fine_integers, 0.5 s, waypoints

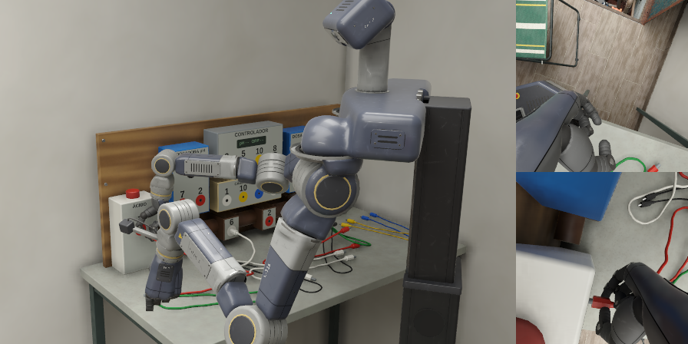R 691 -256 120, 65 32 -69, -56 -41 -72, 1, tips 13 37 105, 18 60 108, 7 46 62, -11 44 56, -22 42 51. L 496 70 131, 44 -67 -60, 9 -63 77, 13, tips 17 -27 106, 17 -67 108, 6 -43 74, -10 -40 66, -22 -39 59. Base. Camera -107 1265 769, 27 -93 -26, -96 -29 1
69085,-25572,12037,-21210,11491,-5921,52,1250,3714,10468,1816,5976,10753,667,4556,6236,-1055,4368,5598,-2193,4178,5066,49629,7016,13103,22299,3480,4705,1283,1685,-2727,10643,1726,-6692,10766,647,-4328,7404,-1006,-3974,6646,-2155,-3902,5927,0,0,0

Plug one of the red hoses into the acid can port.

68936,-25500,12177,-21188,11470,-6001,0,2155,6359,8512,2493,3033,8568,669,4554,6245,-1068,4375,5573,-2140,4174,5068,49796,6938,13013,22317,3485,4697,1313,1689,-2719,10645,1699,-6707,10721,647,-4354,7367,-1009,-3974,6648,-2078,-3914,5888,3,-2,-1
